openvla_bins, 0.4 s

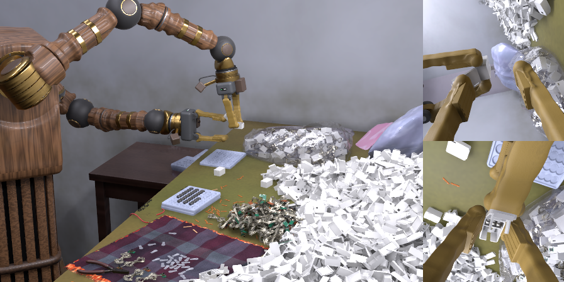R 68 -55 2003, 18 95 24, 35 -29 89, 19. L 30 -37 2025, 93 10 -35, 1 95 31, 43. Camera 714, -1 -95 -31

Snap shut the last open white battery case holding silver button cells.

128 128 128 128 128 128 33 150 121 117 128 128 128 109
